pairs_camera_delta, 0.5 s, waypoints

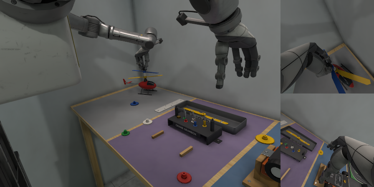R 244 -43 478, 12 93 34, 83 -28 49, 104, tips 9 -10 133, 25 112 135, 7 113 135, -11 113 131. L 26 -172 1186, 12 93 34, 65 19 -74, 11, tips 16 -35 134, 26 -62 135, 7 -63 134, -11 -44 64. Base. Camera 424, -12 -93 -34

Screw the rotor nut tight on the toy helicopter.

R: position x=-1 y=-1 z=+0 rotation rx=+0.0 ry=+0.0 rz=+0.0 | L: position x=-2 y=+3 z=+1 rotation rx=+7.0 ry=+59.5 rz=+21.6 grip=-11 thumb thumb_x=+1 thumb_y=-16 thumb_z=-5 index index_x=-2 index_y=+8 index_z=-3 middle middle_x=-1 middle_y=+6 middle_z=-3 ring ring_x=+0 ring_y=-2 ring_z=-4 | base forward=+0 left=+0 turn_left=+0.0
